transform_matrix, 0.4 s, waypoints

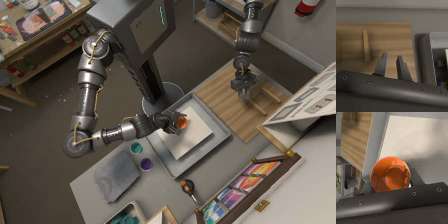R 464 -222 130, 29 55 -79, 29 -83 -47, 60. L 654 71 145, 49 -30 -82, -51 -86 0, 24. Base. Camera 645 -405 915, -33 21 -92, 78 62 -14
right matrix: 0.913 0.291 0.287 0.464 0.093 -0.832 0.546 -0.222 0.398 -0.472 -0.787 0.130; gripper: 0.060
left matrix: 0.705 -0.513 0.491 0.654 -0.419 -0.859 -0.295 0.071 0.573 0.003 -0.820 0.145; gripper: 0.024
base: 0.000 0.000 0.000

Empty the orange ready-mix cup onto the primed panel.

right matrix: 0.951 0.020 0.309 0.470 -0.159 -0.825 0.542 -0.219 0.266 -0.565 -0.781 0.131; gripper: 0.058
